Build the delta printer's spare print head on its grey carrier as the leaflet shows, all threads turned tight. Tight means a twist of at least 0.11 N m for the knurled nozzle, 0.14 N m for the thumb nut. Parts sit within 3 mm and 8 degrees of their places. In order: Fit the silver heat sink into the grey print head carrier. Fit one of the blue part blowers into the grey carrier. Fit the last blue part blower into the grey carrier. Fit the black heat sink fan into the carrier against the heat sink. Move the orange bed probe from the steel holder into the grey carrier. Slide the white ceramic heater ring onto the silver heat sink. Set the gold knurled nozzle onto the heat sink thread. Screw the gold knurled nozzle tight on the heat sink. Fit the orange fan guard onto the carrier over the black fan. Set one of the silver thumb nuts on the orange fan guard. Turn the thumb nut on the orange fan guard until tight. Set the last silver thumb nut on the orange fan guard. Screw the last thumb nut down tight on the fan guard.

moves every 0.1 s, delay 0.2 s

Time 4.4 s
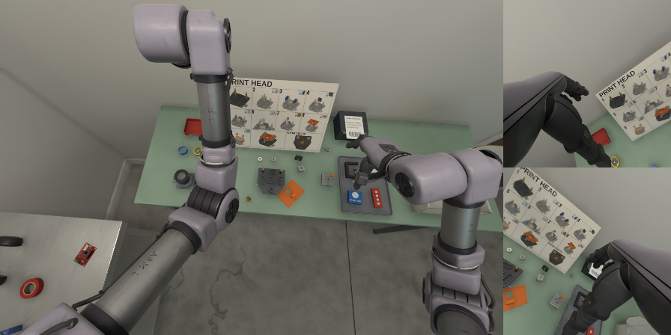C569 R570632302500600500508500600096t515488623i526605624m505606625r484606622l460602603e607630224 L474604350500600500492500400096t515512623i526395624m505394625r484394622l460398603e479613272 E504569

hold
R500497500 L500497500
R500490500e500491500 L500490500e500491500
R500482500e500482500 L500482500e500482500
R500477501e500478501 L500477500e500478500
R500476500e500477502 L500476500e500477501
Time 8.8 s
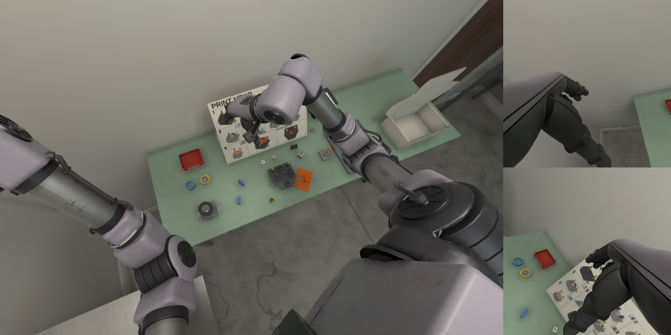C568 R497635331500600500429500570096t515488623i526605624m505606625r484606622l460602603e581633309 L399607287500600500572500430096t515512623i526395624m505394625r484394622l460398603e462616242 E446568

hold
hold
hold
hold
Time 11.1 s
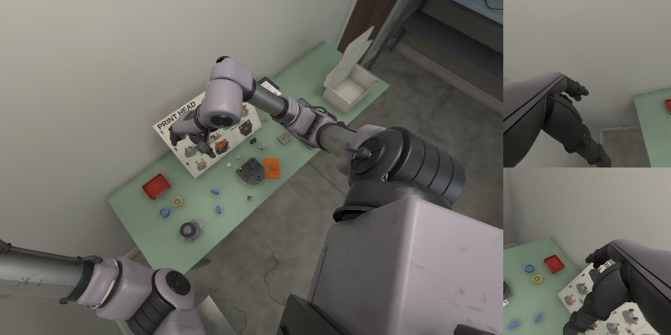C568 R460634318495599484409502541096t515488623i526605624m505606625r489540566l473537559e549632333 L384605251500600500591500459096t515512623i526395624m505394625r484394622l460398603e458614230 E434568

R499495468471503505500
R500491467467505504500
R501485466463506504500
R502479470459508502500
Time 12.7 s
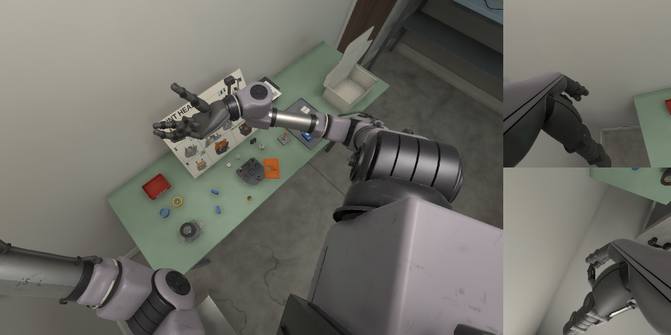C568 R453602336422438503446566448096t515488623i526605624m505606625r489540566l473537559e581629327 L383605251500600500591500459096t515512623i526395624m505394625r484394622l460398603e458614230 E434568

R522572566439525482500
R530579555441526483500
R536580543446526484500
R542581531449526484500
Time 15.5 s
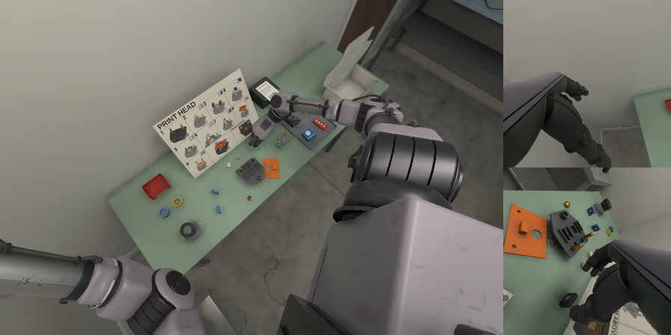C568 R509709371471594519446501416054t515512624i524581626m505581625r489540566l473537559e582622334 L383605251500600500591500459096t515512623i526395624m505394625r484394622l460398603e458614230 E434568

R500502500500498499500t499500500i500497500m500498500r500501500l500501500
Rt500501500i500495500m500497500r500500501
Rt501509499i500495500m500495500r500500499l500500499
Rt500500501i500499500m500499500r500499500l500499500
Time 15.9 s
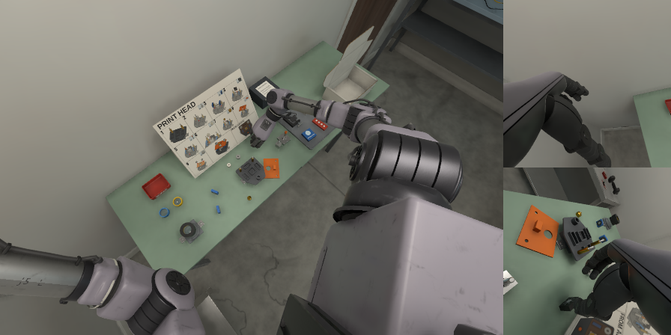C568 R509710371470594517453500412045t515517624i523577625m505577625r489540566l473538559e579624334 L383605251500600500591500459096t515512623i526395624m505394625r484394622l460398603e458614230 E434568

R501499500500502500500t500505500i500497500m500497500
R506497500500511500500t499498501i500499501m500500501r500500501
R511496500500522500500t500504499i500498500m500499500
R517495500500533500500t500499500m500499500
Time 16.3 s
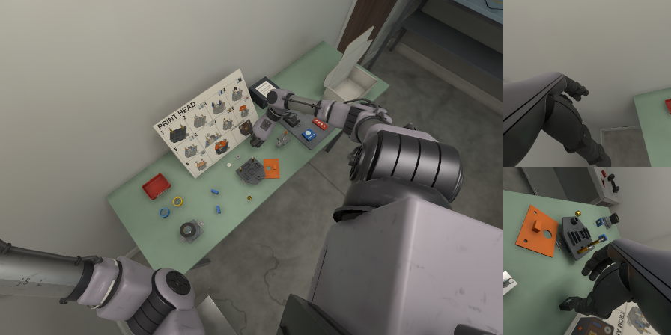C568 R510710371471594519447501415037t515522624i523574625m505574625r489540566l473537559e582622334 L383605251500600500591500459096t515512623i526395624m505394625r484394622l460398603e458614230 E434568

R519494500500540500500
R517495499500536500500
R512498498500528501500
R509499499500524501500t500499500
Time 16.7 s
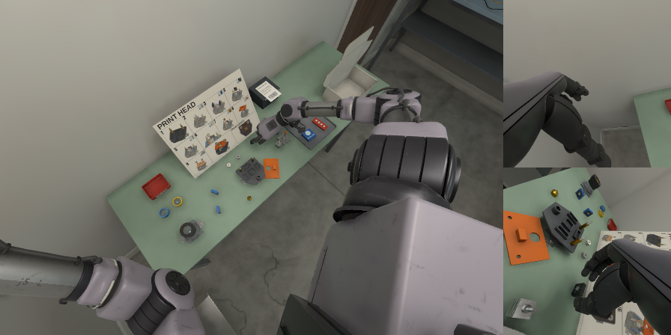C568 R518708371486594530412501453036t515521624i523573625m505573625r489540566l473537559e597610334 L384605251500600500591500459096t515512623i526395624m505394625r484394622l460398603e458614230 E434568

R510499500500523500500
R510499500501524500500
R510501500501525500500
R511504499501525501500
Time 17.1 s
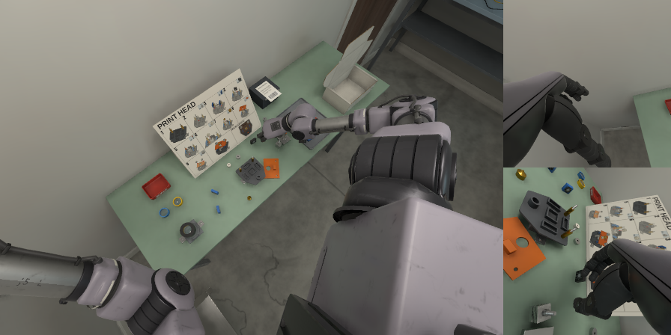C568 R523707371497594533401501487037t515521624i523573625m505573625r489540566l473537559e604613325 L383605251500600500591500459096t515512623i526395624m505394625r484394622l460398603e458614230 E434568

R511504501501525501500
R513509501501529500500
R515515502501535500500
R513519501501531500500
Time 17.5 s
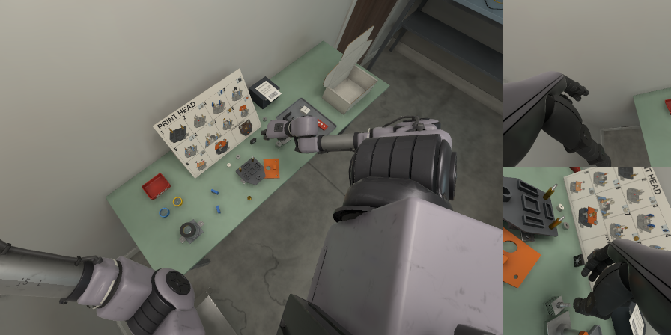C568 R529709371510594532404501527037t515521624i523573625m505573625r489540566l473537559e606620315 L384605251500600500591500459096t515512623i526395624m505394625r484394622l460398603e458614230 E434568

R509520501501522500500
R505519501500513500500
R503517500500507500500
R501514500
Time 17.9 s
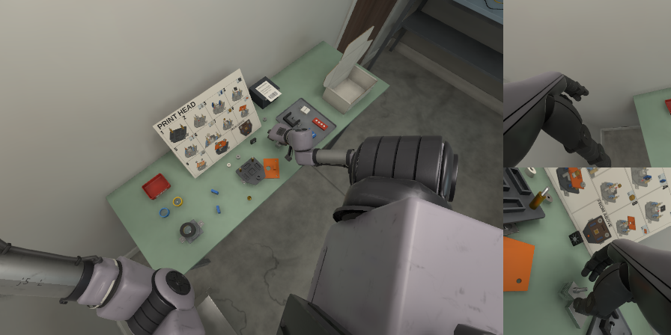C568 R533718371520594527419501559037t515521624i523573625m505573625r489540566l473537559e601631305 L383605251500600500591500459096t515512623i526395624m505394625r484394622l460398603e458614230 E434568

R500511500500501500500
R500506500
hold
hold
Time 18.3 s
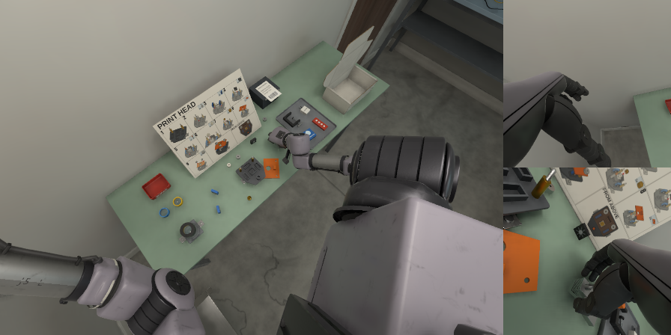C568 R534722371521594526421501561037t515521624i523573625m505573625r489540566l473537559e598634302 L383605251500600500591500459096t515512623i526395624m505394625r484394622l460398603e458614230 E434568

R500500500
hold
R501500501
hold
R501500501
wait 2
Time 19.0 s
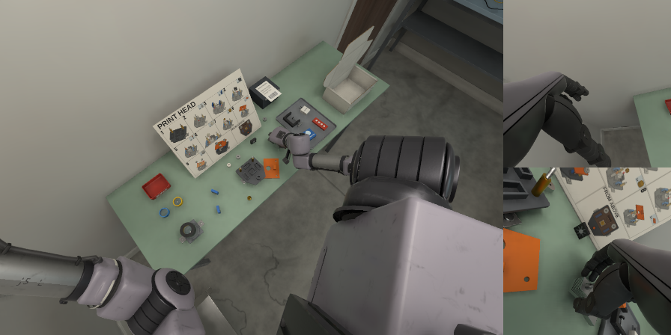C568 R534722372521594526421500561037t515521624i523573625m505573625r489540566l473537559e598634303 L383605251500600500591500459096t515512623i526395624m505394625r484394622l460398603e458614230 E434568

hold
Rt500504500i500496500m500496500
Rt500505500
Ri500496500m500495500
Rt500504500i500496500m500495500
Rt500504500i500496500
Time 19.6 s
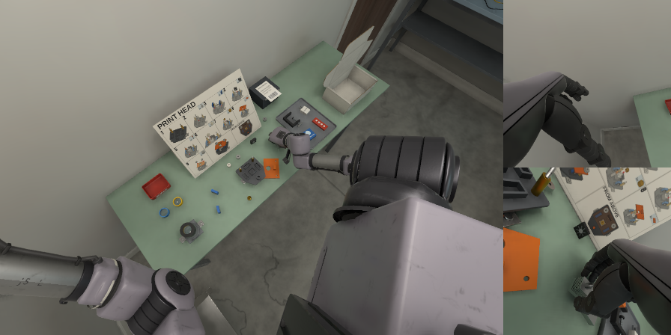C568 R534722372521594526421501561030t515524624i522569625m505570625r489540566l473537559e598634303 L383605251500600500591500459096t515512623i526395624m505394625r484394622l460398603e458614230 E434568

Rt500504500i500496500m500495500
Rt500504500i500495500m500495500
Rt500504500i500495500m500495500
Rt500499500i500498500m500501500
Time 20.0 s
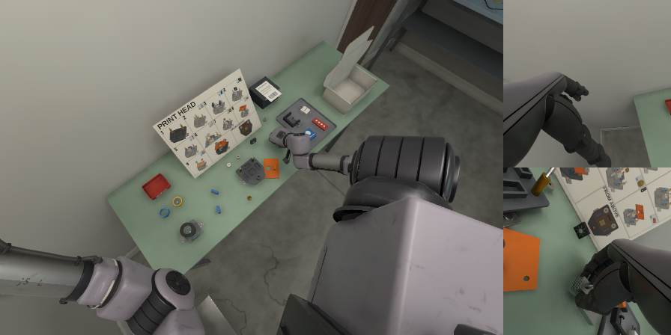C568 R534722372521594526421501561021t515529624i522565625m505564625r489540566l473537559e598634303 L383605251500600500591500459096t515512623i526395624m505394625r484394622l460398603e458614230 E434568

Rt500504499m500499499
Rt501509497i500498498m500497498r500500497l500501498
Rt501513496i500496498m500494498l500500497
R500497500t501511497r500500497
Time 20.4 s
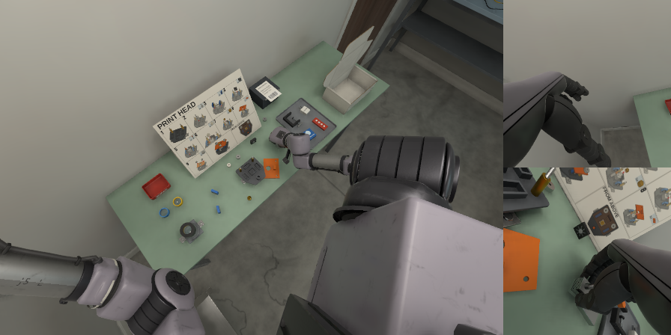C568 R534722372521594526421501561020t515529624i522563626m505563625r489540566l473537559e598634303 L383605251500600500591500459096t515512623i526395624m505394625r484394622l460398603e458614230 E434568

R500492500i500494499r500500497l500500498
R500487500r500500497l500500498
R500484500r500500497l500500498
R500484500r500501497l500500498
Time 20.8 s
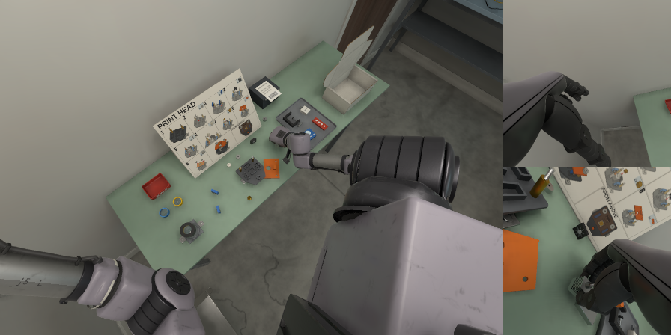C568 R534720372521594526421500561018t515530624i522563625m505563625r489540562l473538556e600632304 L383605251500600500591500459096t515512623i526395624m505394625r484394622l460398603e458614230 E434568

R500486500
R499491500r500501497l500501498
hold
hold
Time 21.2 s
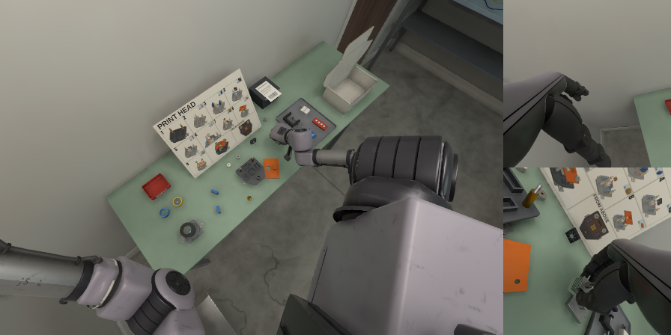C568 R534714372521594526421500561018t515530624i522563625m505563625r488541558l473538554e603628307 L383605251500600500591500459096t515512623i526395624m505394625r484394622l460398603e458614230 E434568

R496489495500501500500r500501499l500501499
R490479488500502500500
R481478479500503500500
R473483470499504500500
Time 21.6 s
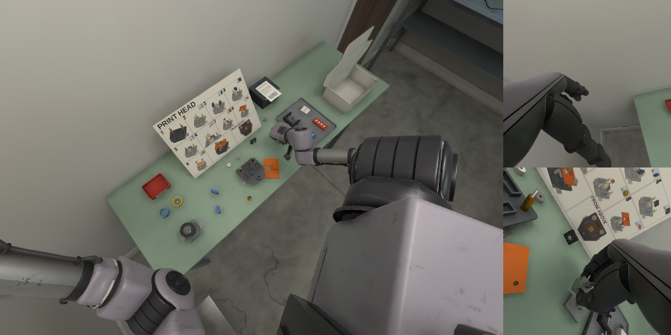C568 R532710370521594526421500562018t515530624i522563625m505563625r488542556l473539552e605626307 L384605251500600500591500459096t515512623i526395624m505394625r484394622l460398603e458614230 E434568

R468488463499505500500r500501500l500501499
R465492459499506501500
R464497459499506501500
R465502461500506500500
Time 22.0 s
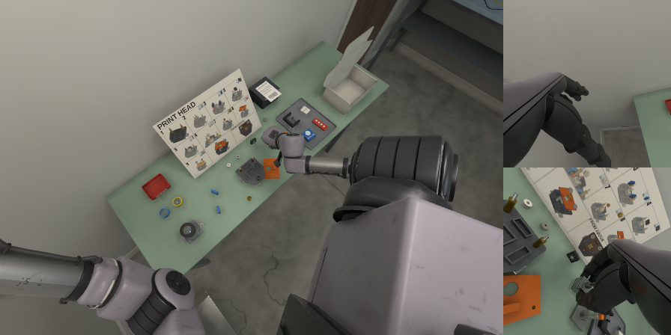C568 R520703356522595524426501567017t515530624i522563625m505563625r488543556l472540551e597638292 L383605251500600500591500459096t515512623i526395624m505394625r484394622l460398603e458614230 E434568

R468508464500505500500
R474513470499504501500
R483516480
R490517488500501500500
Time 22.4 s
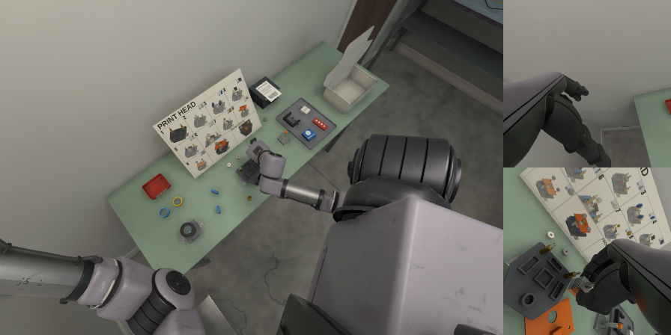C568 R506705340523595522431500573017t515530624i522563625m505563625r488543556l472540551e579649269 L383605251500600500591500459096t515512623i526395624m505394625r484394622l460398603e458614230 E434568

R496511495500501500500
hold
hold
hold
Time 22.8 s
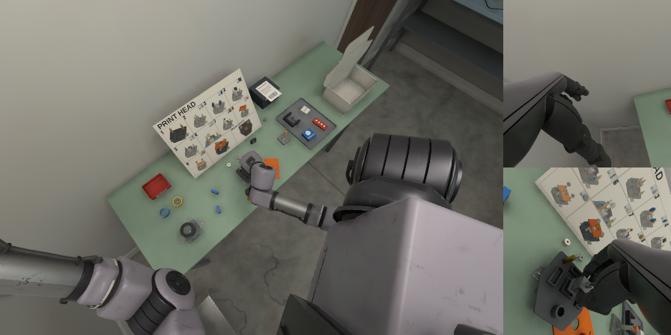C568 R502711335524595521433500574017t515530624i522563625m505563625r488543556l472540551e574650265 L383605251500600500591500459096t515512623i526395624m505394625r484394622l460398603e458614230 E434568

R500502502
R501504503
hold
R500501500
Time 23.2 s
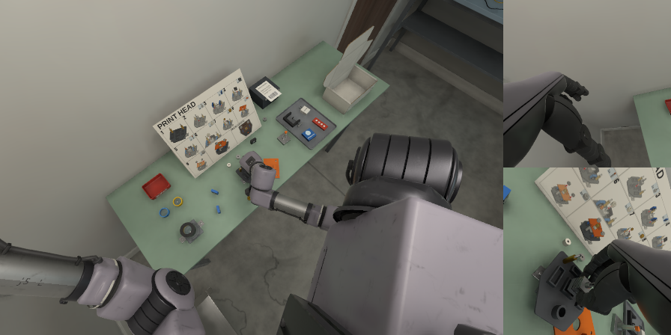C568 R502712336523595521433500574017t515530624i522563625m505563625r488543556l472540551e575650266 L383605251500600500591500459096t515512623i526395624m505394625r484394622l460398603e458614230 E434568

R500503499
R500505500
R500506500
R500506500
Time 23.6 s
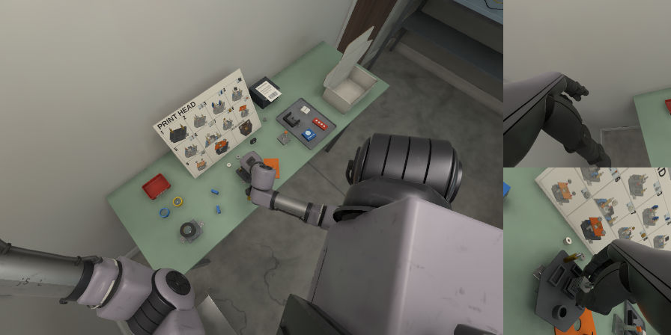C568 R502713336523595521433500574017t515530624i522563625m505563625r488543556l472540551e575650267 L383605251500600500591500459096t515512623i526395624m505394625r484394622l460398603e458614230 E434568

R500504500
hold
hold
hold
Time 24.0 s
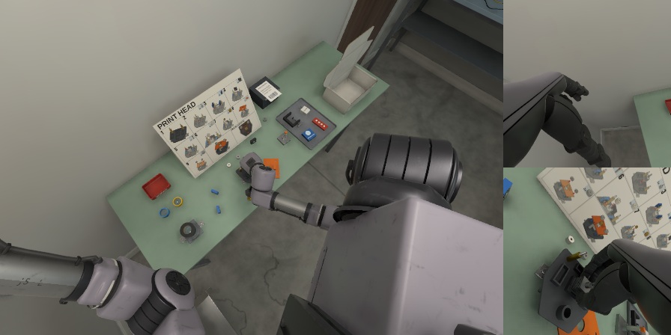C568 R502715336523595521433500574017t515530624i522563625m505563625r488543556l472540551e574650267 L383605251500600500591500459096t515512623i526395624m505394625r484394622l460398603e458614230 E434568

Rt500505499i500497499m500497499
R500501500t500499500i500499500m500499500
Ri500501500m500501500
hold
Rt500500499i500502500m500502500
Rt500499500i500502500
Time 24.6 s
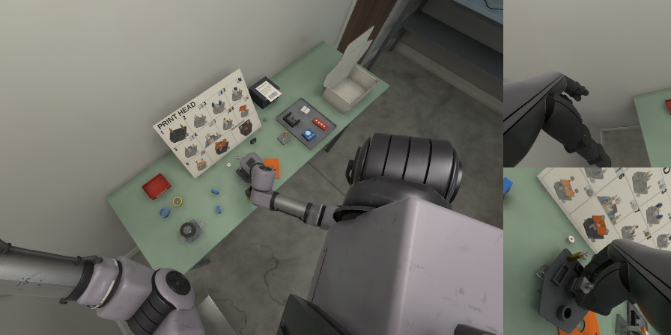C568 R502715336523595521433500574020t515528624i522564625m505563625r488543556l472540551e574650267 L383605251500600500591500459096t515512623i526395624m505394625r484394622l460398603e458614230 E434568

Rt500495500i500505500m500505500
R500498500m500505500r500498504l500499504
R499491499500499501500t500497500r500499505l501497505
R498483498499497501500r500499505l501498506
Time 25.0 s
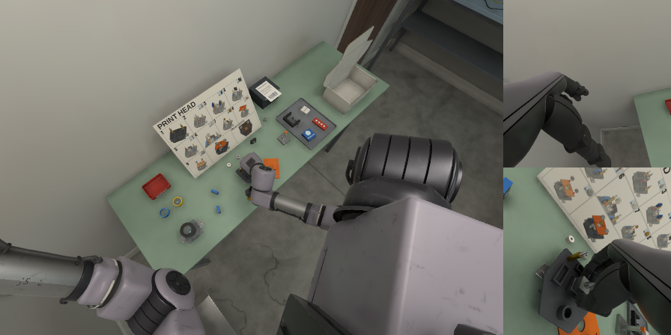C568 R502715336523595521433500574026t515526624i522567625m505567625r488543556l472540551e574650267 L383605251500600500591500459096t515512623i526395624m505394625r484394622l460398603e458614230 E434568

R493477493497493503500i500501500r500499505l500499505
R487474486495488505500r500499505
R479478477491480507500r500499504l500500502
R472485471487474508500
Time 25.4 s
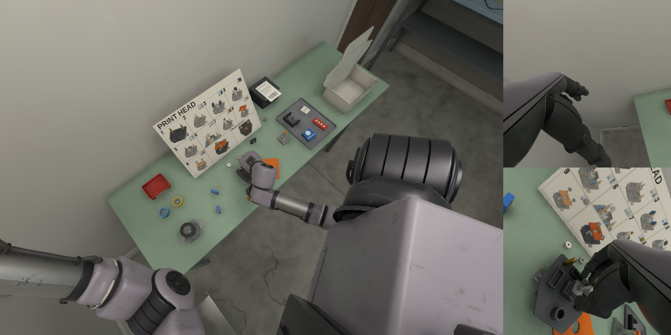C568 R500707334518596519427500569031t515524624i523570625m505570625r489541563l473538558e577649265 L383605251500600500591500459096t515512623i526395624m505394625r484394622l460398603e458614230 E434568

R467492467484470508500
R463498464481467508500
R461505464480466506500
R462510466480467503500
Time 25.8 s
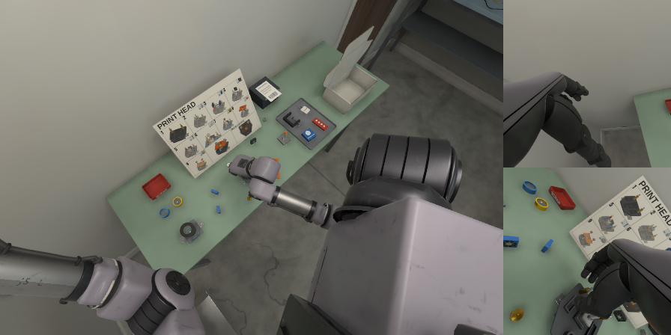C568 R486701320502600504406501535031t515524624i523570625m505570625r489540566l473538559e575650269 L384605251500600500591500459096t515512623i526395624m505394625r484394622l460398603e458614230 E434568

R465514468481470501500
R468516471483473499500
R475518477487479498500
R482518485490486499500
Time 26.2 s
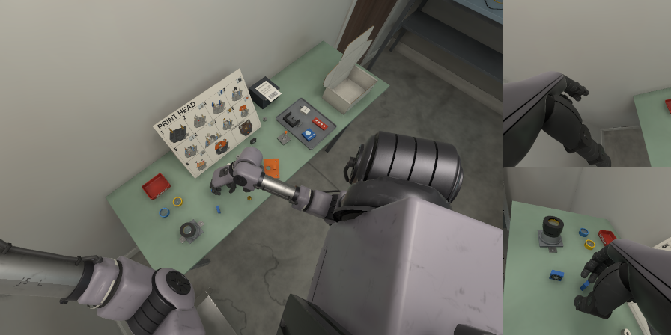C568 R471706305503597478401501488031t515524624i523570625m505570625r489540566l473538559e558653279 L383605251500600500591500459096t515512623i526395624m505394625r484394622l460398603e458614230 E434568

R492512493494493499500
R498504498
R500501500500500500500
hold
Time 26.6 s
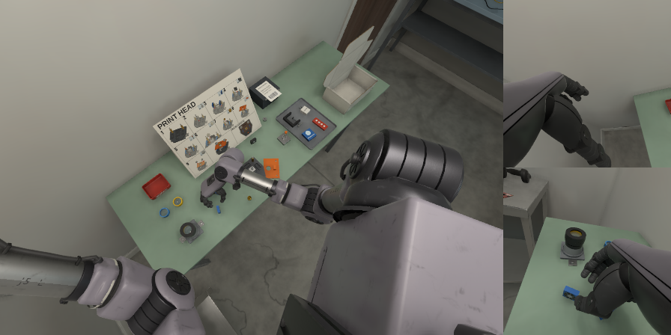C568 R464712299510594467405500470031t515524624i523570625m505570625r489540566l473538559e549653282 L383605251500600500591500459096t515512623i526395624m505394625r484394622l460398603e458614230 E434568

R500501500i500498500m500498500
R501507497t500503501i500496500m500497500
R501514494t500503500i500498500m500498499
R501515493t500500501i500499500m500499500
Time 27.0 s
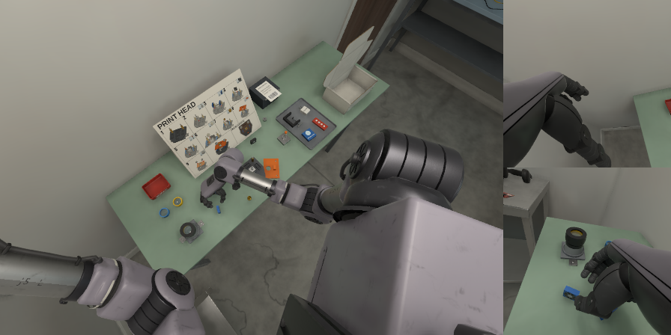C568 R465713298510594467404500470029t515524624i522568625m505568625r489540566l473538559e549654282 L383605251500600500591500459096t515512623i526395624m505394625r484394622l460398603e458614230 E434568

R501514493t500501500i500499500m500499500
R501512494t500504500i500498500m500498500
R501511495t500502500i500499500m500499500
R501509496
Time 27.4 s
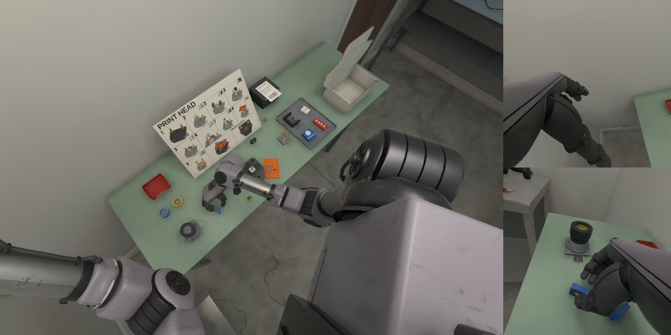C568 R465720295510594467404500470025t515527625i522566625m505566625r489540566l473538559e548654280 L383605251500600500591500459096t515512623i526395624m505394625r484394622l460398603e458614230 E434568

R501506497
hold
hold
R500500500
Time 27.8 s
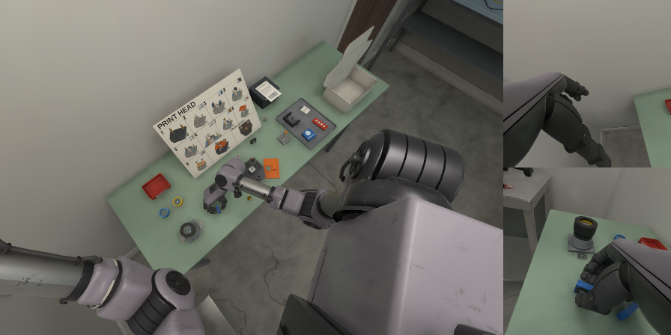C568 R465722294510594467404500470023t515528625i522566625m505566625r489540566l473538559e548654279 L383605251500600500591500459096t515512623i526395624m505394625r484394622l460398603e458614230 E434568

hold
Rt500502500i500498500m500498500
Rt500505500i500495500m500495500
Rt500505500
Rt500505500i499495500m500495500
Rt500505500i499495500m500495500
Rt500505500i499495500m500495500
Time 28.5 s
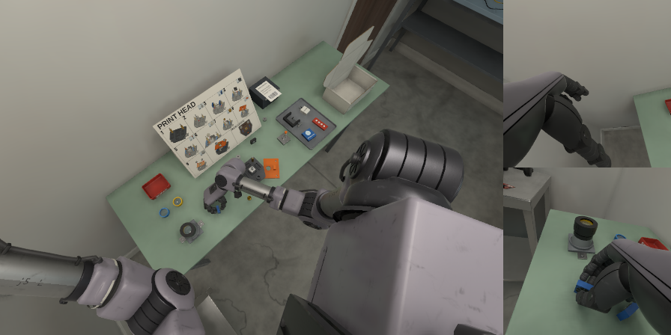C568 R465722294510594467404500470014t515532625i522562625m505561625r489540566l473538559e548654279 L383605251500600500591500459096t515512623i526395624m505394625r484394622l460398603e458614230 E434568

Rt500505500i499494500m500495500
Rt500502499i500498499m500499499
Rt501507497i500497498m500498498r500500499
Rt501512496i500496498m500496498r500500497l500500498
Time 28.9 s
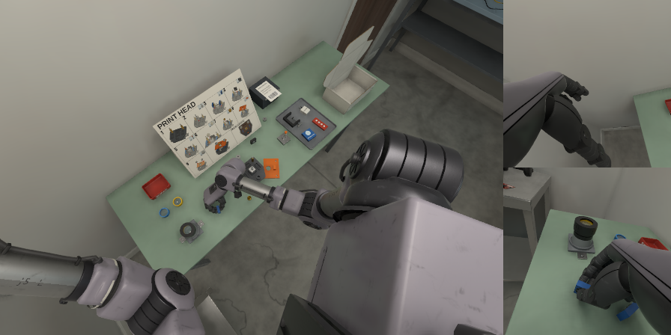C568 R465722294510594467404500470007t515535625i521557626m505557626r489540566l473538559e548654279 L383605251500600500591500459096t515512623i526395624m505394625r484394622l460398603e458614230 E434568

R500499500t501513496i500494498m500495498
R500495500r500500497l500500497
R500491500t501511497r500500497
R500487500l500500498
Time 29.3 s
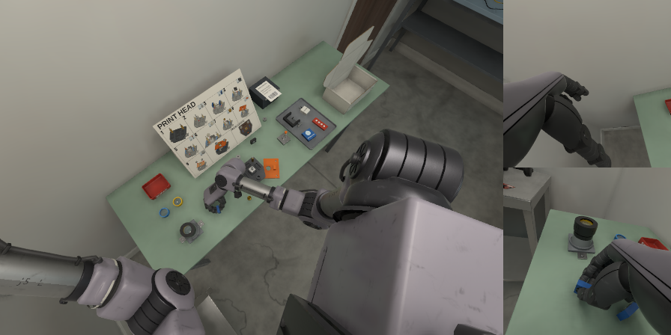C568 R465722294510594467404500470006t515537624i521558625m505557625r489540563l473538557e548654279 L383605251500600500591500459096t515512623i526395624m505394625r484394622l460398603e458614230 E434568

R500484500500500499500r500500497l500500498
R500484500
R500487500r500501497l500501498
R500493500
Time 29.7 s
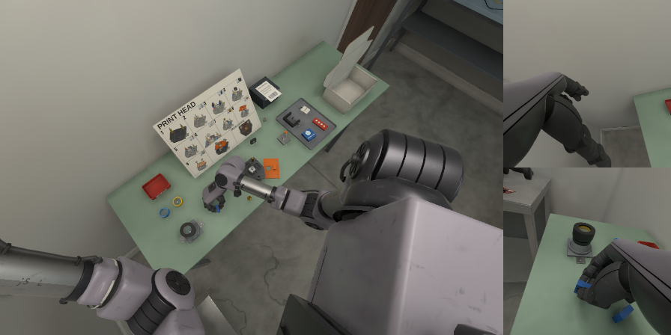C568 R465716294510594467404500471006t515537624i521558625m505557625r489540560l473538555e549654278 L384605251500600500591500459096t515512623i526395624m505394625r484394622l460398603e458614230 E434568

Rr500501498l500501498
hold
hold
Rr500501499l500501499
hold
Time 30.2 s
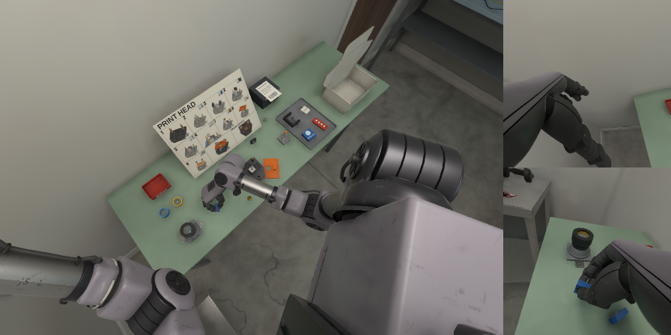C568 R465713294511594467404500471006t515537624i521558625m505557625r488543556l472540551e550654278 L383605251500600500591500459096t515512623i526395624m505394625r484394622l460398603e458614230 E434568

R499500500
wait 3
R502486501500503500500
R504472504500507500500
R510466511500516500500
R516464517500526500500
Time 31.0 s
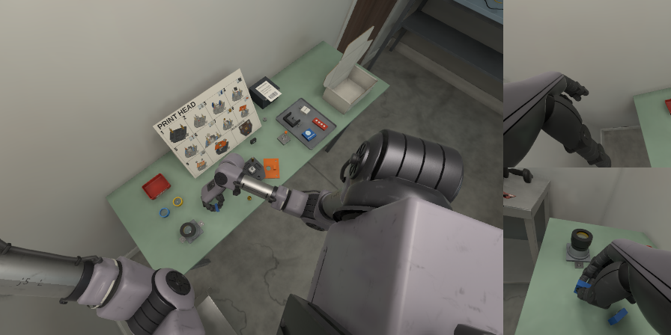C568 R465709295509594467403500474006t515537624i521558625m505557625r488543556l472540551e553654277 L383605251500600500591500459096t515512623i526395624m505394625r484394622l460398603e458614230 E434568

R524467523500537500500
R528472527500545500500
R530478529500550501500
R529484529501551501500
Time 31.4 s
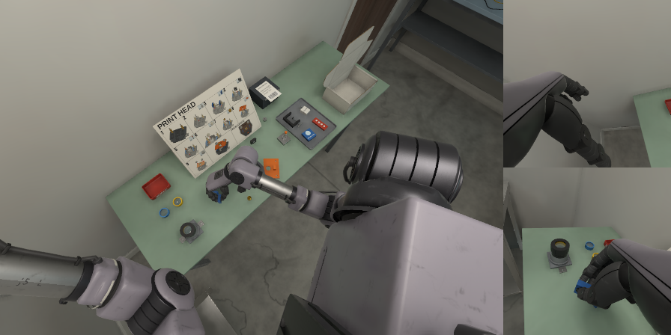C568 R473694303494594467402500518006t515537624i521558625m505557625r488543556l472540551e572651273 L383605251500600500591500459096t515512623i526395624m505394625r484394622l460398603e458614230 E434568

R529491529501550500500
R529495529501550500500
R529499528501550499500
R528504527501550499500
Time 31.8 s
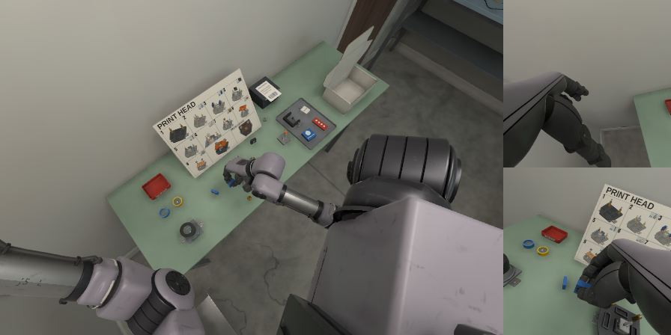C568 R485688316472594480441500581006t515537624i521558625m505557625r488543556l472540551e581646258 L383605251500600500591500459096t515512623i526395624m505394625r484394622l460398603e458614230 E434568

R526508528502551499500
R526513529502551499500
R525520528501550499500
R524526526501547499500
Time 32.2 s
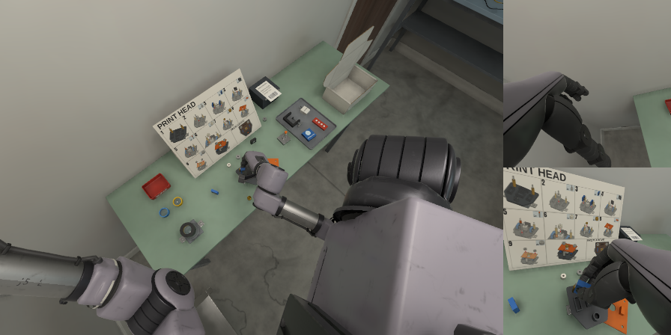C568 R497690329467594505512499599006t515537624i521558625m505557625r488543556l472540551e576647255 L384605251500600500591500459096t515512623i526395624m505394625r484394622l460398603e458614230 E434568

R519532522501538499500
R514535516500528498500
R509532509500516498500
R504526504500508499500
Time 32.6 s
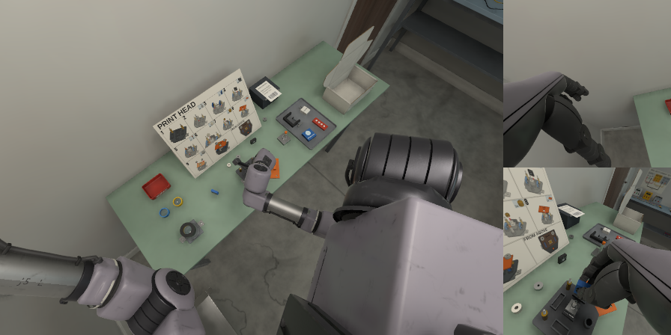C568 R507702340475594524567499574006t515537624i521558625m505557625r488543556l472540551e568651265 L383605251500600500591500459096t515512623i526395624m505394625r484394622l460398603e458614230 E434568

R502515501
hold
R500500500
hold
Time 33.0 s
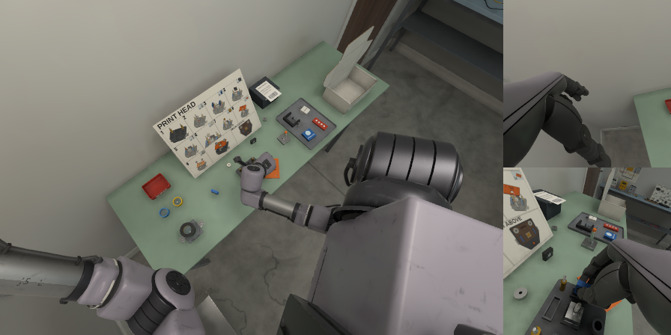C568 R508711341479594526575498566006t515537624i521558625m505557625r488543556l472540551e565652267 L383605251500600500591500459096t515512623i526395624m505394625r484394622l460398603e458614230 E434568

R500501500
R498502502496500496500
R497503503492500493500
R498504503494500494500
R500506500
